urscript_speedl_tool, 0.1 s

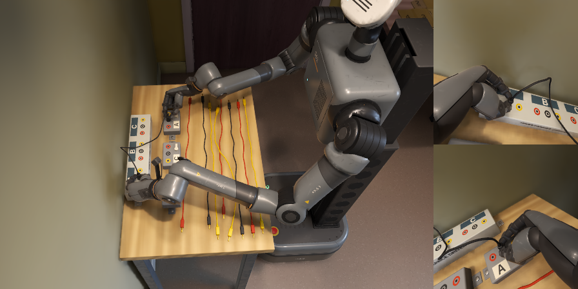R -166 1134 864, -33 65 -69, -76 25 60, 0, tips 14 35 123, 24 55 125, 6 45 63, -14 43 57. L -243 1110 582, -17 64 75, 88 -25 41, 0, tips 14 -37 122, 24 -57 124, 6 -45 64, -14 -43 57. Base. Camera 1187, 1 84 54, 100 -1 0

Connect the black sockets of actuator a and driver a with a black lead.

speedl(in_tool([-0.030, -0.004, 0.029, 0.00, 0.00, 0.00]), a=5) # right
rq_move(255) # right
set_thumb([-0.020, -0.050, 0.030]) # right
set_index([0.010, 0.050, 0.032]) # right
set_middle([0.000, 0.000, 0.000]) # right
set_ring([0.000, 0.000, 0.000]) # right
speedl(in_tool([-0.024, -0.005, 0.033, 0.00, 0.00, 0.00]), a=5) # left
rq_move(255) # left
set_thumb([-0.018, 0.050, 0.020]) # left
set_index([0.000, -0.041, 0.021]) # left
set_middle([0.000, 0.000, 0.000]) # left
set_ring([0.000, 0.000, 0.000]) # left
set_base([0.000, 0.000, 0.00])
